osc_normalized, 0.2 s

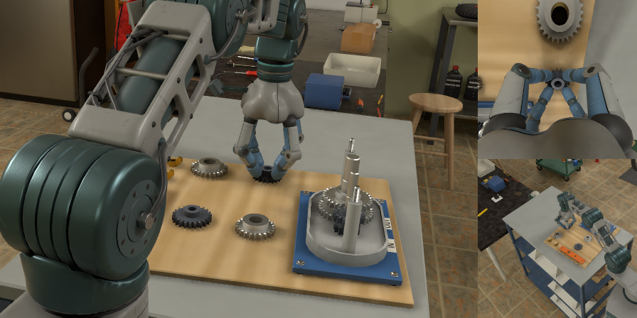R 711 -176 33, 0 0 -100, 69 -73 0, 32, tips 0 -25 155, 26 0 156, 0 26 156, -25 0 156. Base. Camera -221 -210 436, 92 8 -39, 11 -99 5

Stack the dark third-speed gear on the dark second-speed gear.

[-0.001, 0.004, 0.055, 0.000, 0.000, 0.000, 0.79, 0.000, 0.006, -0.004, -0.019, 0.000, -0.009, 0.000, -0.016, -0.009, 0.013, 0.000, -0.009, 0.000, 0.000, 0.000]
